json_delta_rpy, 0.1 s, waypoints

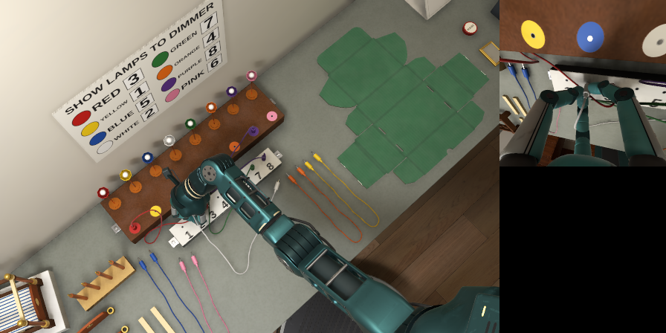R 614 -106 839, -5 22 -98, -80 -59 -9, 4, tips 0 -6 151, 16 9 152, -5 3 151. Base. Camera 352 89 2211, 13 -27 -96, -91 -41 0

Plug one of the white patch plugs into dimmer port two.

{"arm": {"position": {"x": 0.0, "y": 0.0, "z": -16.0}, "rotation": {"roll": 0.1, "pitch": 0.1, "yaw": 0.0}, "grip": 0.25, "thumb": {"thumb_x": 0.0, "thumb_y": 28.8, "thumb_z": -22.0}, "index": {"index_x": -37.9, "index_y": -21.9, "index_z": -31.9}, "middle": {"middle_x": 33.9, "middle_y": -20.0, "middle_z": -34.9}}, "base": {"forward": 0.3, "left": 0.0, "turn_left": 0.0}}
